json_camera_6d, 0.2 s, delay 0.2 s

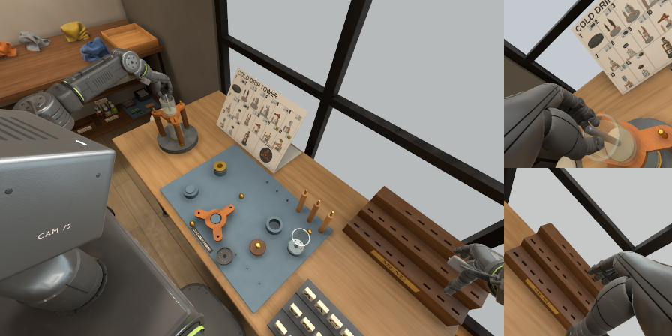R 411 207 470, -3 62 78, 66 -58 49, 81, tips 13 -10 103, 18 89 104, 3 90 105, -11 90 102, -24 88 86. L -349 -293 941, -4 62 78, -64 59 -49, 12, tips 13 -25 105, 20 -50 106, 6 -50 105, -8 -35 50, -18 -34 46. Base. Camera 820, 3 -62 -78
{"right": {"position": [0.411, 0.207, 0.470], "rotation": [-0.753, -0.529, 0.391, 0.657, -0.576, 0.485], "gripper": 0.081, "thumb": [0.013, -0.010, 0.103], "index": [0.018, 0.089, 0.104], "middle": [0.003, 0.090, 0.105], "ring": [-0.011, 0.090, 0.102], "little": [-0.024, 0.088, 0.086]}, "left": {"position": [-0.349, -0.293, 0.941], "rotation": [0.768, 0.519, -0.376, -0.640, 0.588, -0.495], "gripper": 0.012, "thumb": [0.013, -0.025, 0.105], "index": [0.020, -0.050, 0.106], "middle": [0.006, -0.050, 0.105], "ring": [-0.008, -0.035, 0.050], "little": [-0.018, -0.034, 0.046]}, "base": [0.000, 0.000, 0.000]}

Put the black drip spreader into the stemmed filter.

{"right": {"position": [0.411, 0.207, 0.470], "rotation": [-0.753, -0.530, 0.390, 0.657, -0.576, 0.485], "gripper": 0.081, "thumb": [0.013, -0.010, 0.103], "index": [0.018, 0.089, 0.104], "middle": [0.003, 0.090, 0.105], "ring": [-0.011, 0.090, 0.102], "little": [-0.024, 0.088, 0.086]}, "left": {"position": [-0.322, -0.264, 0.890], "rotation": [0.685, 0.587, -0.432, -0.728, 0.521, -0.446], "gripper": 0.063, "thumb": [0.013, 0.001, 0.105], "index": [0.020, -0.079, 0.106], "middle": [0.005, -0.078, 0.105], "ring": [-0.008, -0.035, 0.053], "little": [-0.018, -0.034, 0.048]}, "base": [0.000, 0.000, 0.000]}
